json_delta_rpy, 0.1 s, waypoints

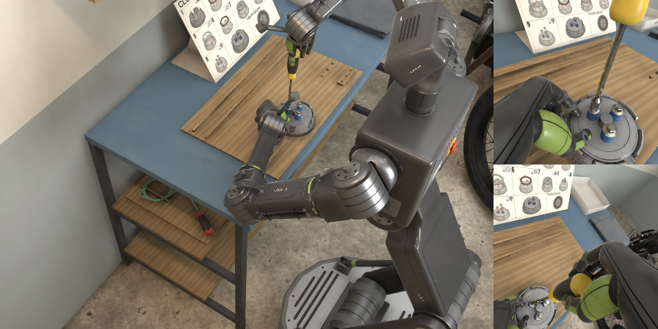R 442 -210 273, 1 0 -100, 45 -89 1, 22, tips 15 29 124, 21 66 125, 3 66 125, -12 61 122, -28 63 109. L 441 -182 56, -21 -62 -76, -94 33 -1, 10, tips 19 -28 124, 17 -63 124, 7 -44 73, -10 -41 65, -21 -39 59. Base. Camera -167 980 1434, 34 -53 -78, -84 -55 1

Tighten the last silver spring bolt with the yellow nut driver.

{"right": {"position": {"x": 0.9, "y": -0.7, "z": -1.1}, "rotation": {"roll": 0.1, "pitch": 0.0, "yaw": -19.2}, "grip": 0.07, "thumb": {"thumb_x": 1.9, "thumb_y": 20.6, "thumb_z": -7.0}, "index": {"index_x": -0.5, "index_y": -12.0, "index_z": -3.8}, "middle": {"middle_x": 1.3, "middle_y": -11.1, "middle_z": -4.2}, "ring": {"ring_x": 0.0, "ring_y": 1.8, "ring_z": 0.0}, "little": {"little_x": 0.1, "little_y": 0.1, "little_z": 0.0}}, "left": {"position": {"x": -1.3, "y": 2.9, "z": -12.1}, "rotation": {"roll": 0.7, "pitch": 1.1, "yaw": 0.1}, "grip": 0.13, "thumb": {"thumb_x": -3.6, "thumb_y": 0.9, "thumb_z": 0.1}, "index": {"index_x": -1.5, "index_y": -3.5, "index_z": 1.0}, "middle": {"middle_x": 0.0, "middle_y": 0.0, "middle_z": 0.1}, "ring": {"ring_x": -0.1, "ring_y": -0.1, "ring_z": -0.8}, "little": {"little_x": 0.0, "little_y": 0.0, "little_z": -0.3}}, "base": {"forward": 0.1, "left": -0.1, "turn_left": 0.0}}
